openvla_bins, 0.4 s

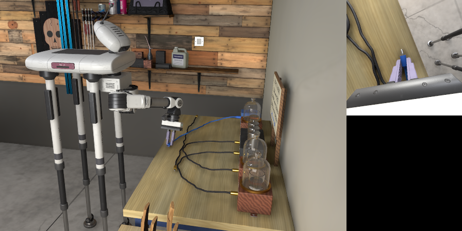R -19 151 1776, -14 99 -2, -93 -12 36, 14. Base. Camera 728, 1 -95 -32

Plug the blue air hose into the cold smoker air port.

141 92 117 128 113 123 0 128 128 128
